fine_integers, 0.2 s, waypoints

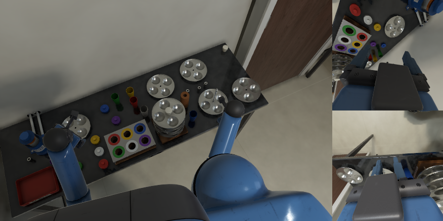R 341 -516 125, 6 -5 -100, -4 100 -5, 33. L 560 113 303, 43 -2 -90, 79 49 37, 94. Base. Camera 71 -90 1234, 39 -18 -90, -47 -88 -3
34091,-51558,12538,-586,30836,-783,3344,56000,11304,30324,13831,23544,2950,9400,0,0,0

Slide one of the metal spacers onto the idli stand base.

34123,-51530,12539,-587,30830,-829,3344,52565,15312,30840,12474,23239,3340,9400,8,2,1
